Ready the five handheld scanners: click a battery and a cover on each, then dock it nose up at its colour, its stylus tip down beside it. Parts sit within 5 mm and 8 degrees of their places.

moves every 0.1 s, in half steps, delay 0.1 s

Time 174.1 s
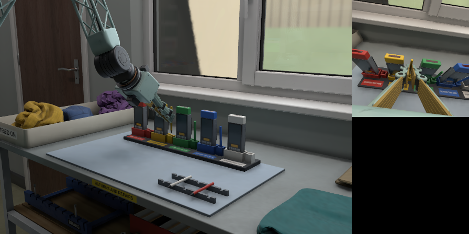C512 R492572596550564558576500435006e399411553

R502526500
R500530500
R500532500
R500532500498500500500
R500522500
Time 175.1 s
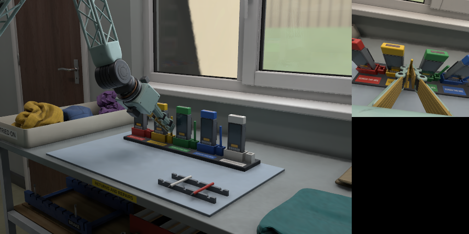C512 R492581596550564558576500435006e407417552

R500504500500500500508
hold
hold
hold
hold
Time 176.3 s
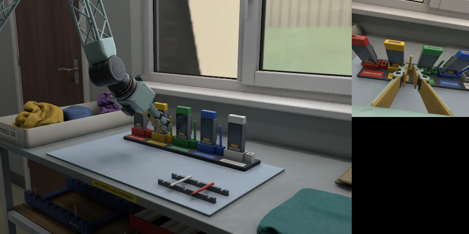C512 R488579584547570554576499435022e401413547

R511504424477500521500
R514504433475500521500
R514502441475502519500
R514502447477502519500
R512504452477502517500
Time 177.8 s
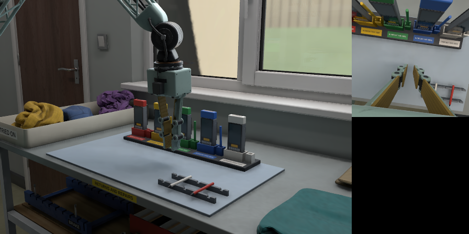C512 R497582539497600499576501436022e413422551

R526508391449500538500
R526512389451500538500
R524518393457500531500
R521520405465498523500
R514524435474498515500
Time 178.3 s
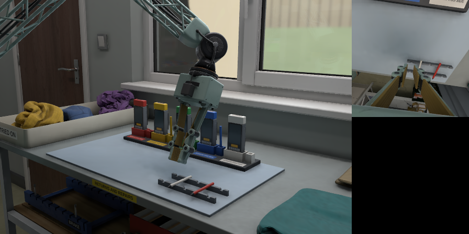C512 R503584511467588465575502434022e435447550

R509526466484498509500
R504516486
R500506496494498500500
R500498500
hold
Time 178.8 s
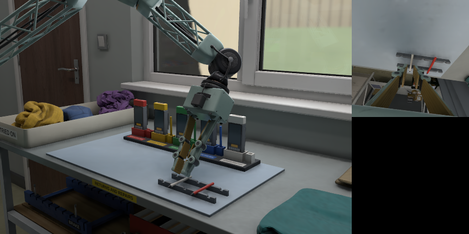C512 R505588505462582457576501435022e439453550

R500500500
hold
R500510500
R502522500
R502528500
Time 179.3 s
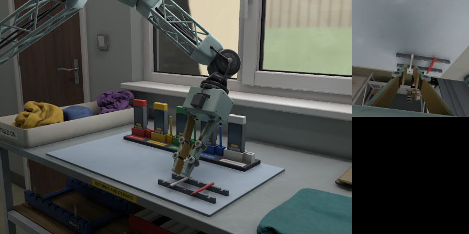C512 R505590504463582456576500435022e440454551

R502524500
R500516500
hold
hold
R500498500500500498477
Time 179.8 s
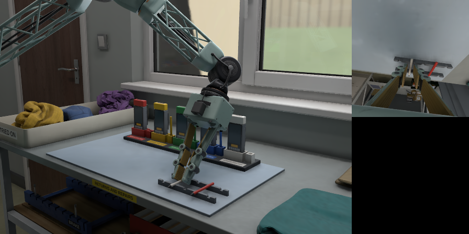C512 R505594505463582456576500435022e442456550

hold
hold
hold
hold
hold
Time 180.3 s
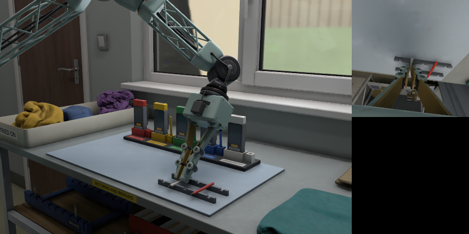C512 R505594504463582456576500435006e441455550

hold
hold
R502482502502500500500
R508464506506500498500
R529456519516500487500
R551462532529500475500
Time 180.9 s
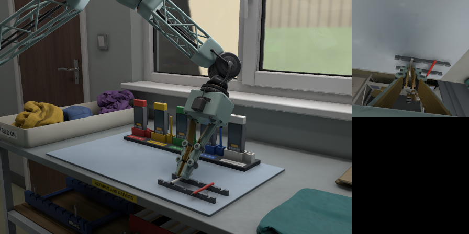C512 R507589506465584458576500435006e438451550

R572466548545500462500
R582468553558500452500
R576470547560500448500
R565474538558502450500
R555480534552502454500
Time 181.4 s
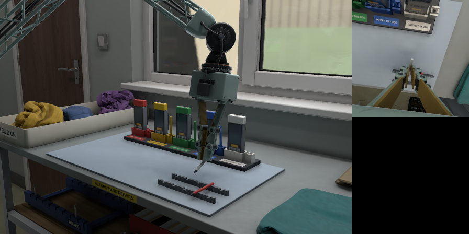C512 R525581518496600496576500435006e426437539

R551482530549500460500
R547482528543500463500
R545484526541500465500
R543484527541502467500
R545486526539502467500
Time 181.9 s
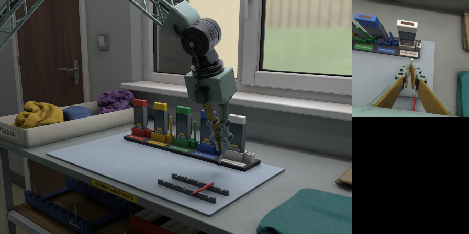C512 R537576526527591532576500435006e420434527

R549486530539500467500
R553484534539500467500
R559484538539500469500
R559486540535500471500
R549494536523500479500
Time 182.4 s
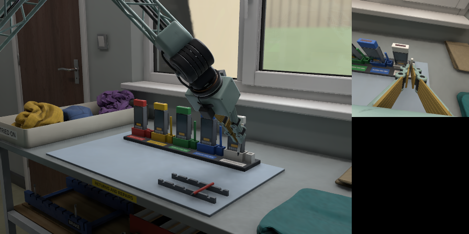C512 R551572535548567557576501435006e425443518

R533502529514502488500
R517504517506502494500
R506502506
hold
hold
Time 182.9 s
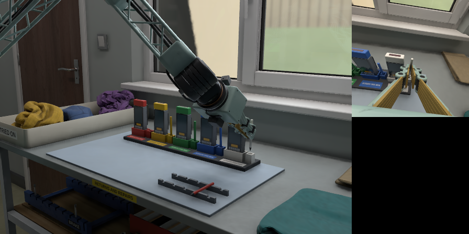C512 R557572540553557562576500435006e428447518

R500510500
R500518500
R502528500
R500532500
R500534500
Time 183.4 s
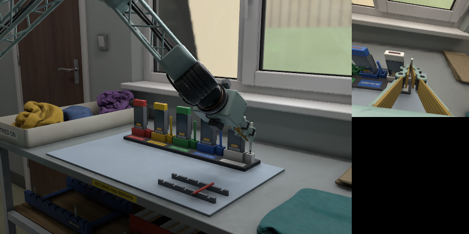C512 R557577540553557562576500435006e430450518

R498532500
R500524500
R500514500
hold
hold
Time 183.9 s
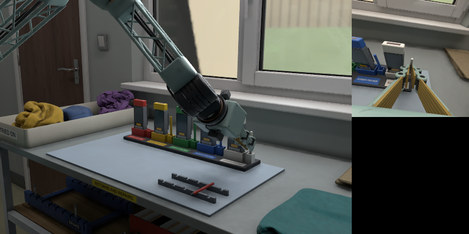C512 R557582540553557562576500435006e432453517

hold
R500502500498500500510
R500504500500500500508
hold
R500500500
hold
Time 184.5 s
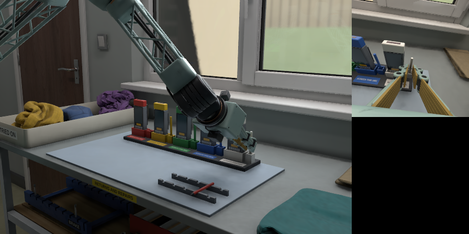C512 R557583540554557562576500435014e432453517

hold
hold
hold
R485494484498500500500
R473488467496500502507
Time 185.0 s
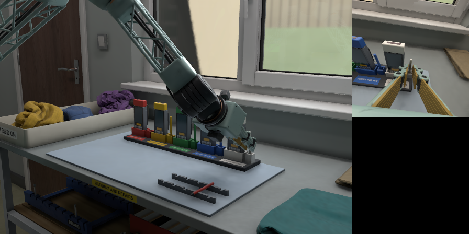C512 R557582540553557562576500435014e431452516

R462486453488500510500
R462496453479498521500
R464500455469498527500
R466502455465500531500
R471504461463500533500
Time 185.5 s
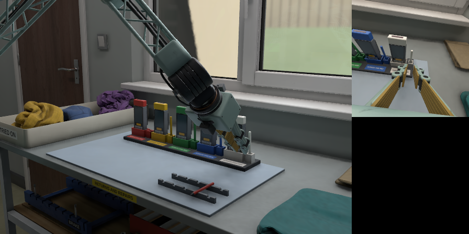C512 R547581528544573552576500435021e425443518

R475504463461500531500
R477504467461500531500
R477504467461500533500
R475504465459500535500
R475506463455500536500
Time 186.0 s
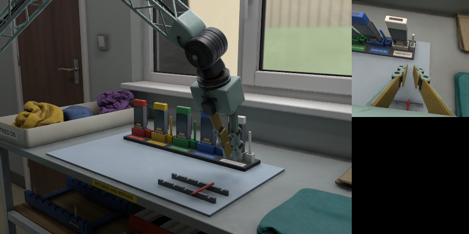C512 R540582518521594526576501435021e427441527

R471506461451500540500
R469508457447500544500
R466508449442500548500
R458510441434500552500
R456512437432500554500
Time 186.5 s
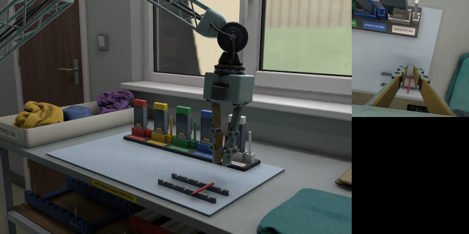C512 R531583506485598484576501435021e440455541

R454514434436500552500
R458518443447500542500
R471524463465500529500
R485522480479498517500
hold
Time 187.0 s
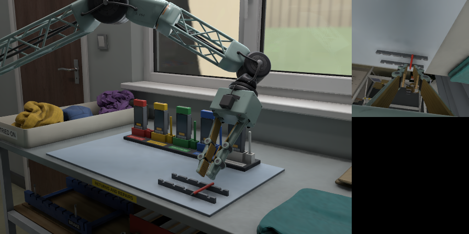C512 R521588492455572448576500435021e453477548

R498504500
hold
hold
R500514500
R500526500
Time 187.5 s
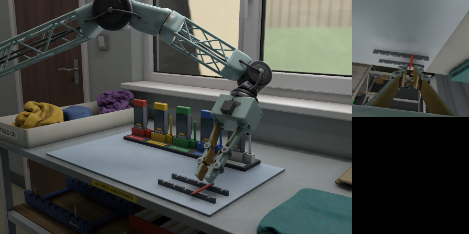C512 R521589492454571446576500435021e454479549

R502530500
R502520500
R500512502
hold
R500500500
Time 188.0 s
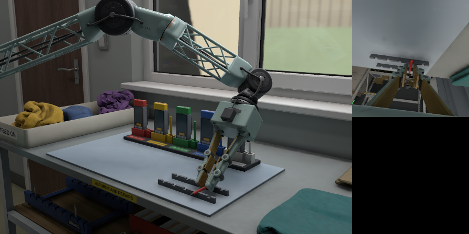C512 R521594493454570446576500435021e455482549

R500500500500500500479
R500500500
hold
hold
hold
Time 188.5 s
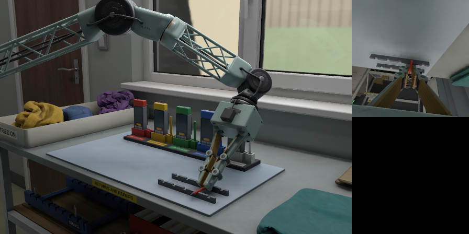C512 R521594493454570446576500435007e455482549

hold
hold
hold
R498474504502500498500
R492450512506500496500
